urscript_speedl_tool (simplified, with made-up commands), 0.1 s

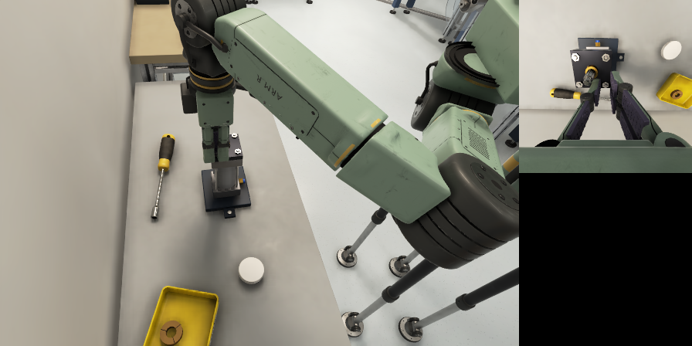R -47 421 389, 0 100 0, 21 0 -98, 16. Base. Camera 584, 6 78 62, 100 -8 0

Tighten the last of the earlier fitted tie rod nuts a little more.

speedl(in_tool([0.000, 0.000, 0.000, 0.00, 0.00, 0.00]), a=5)
rq_move(222)
set_base([0.000, 0.000, 0.00])
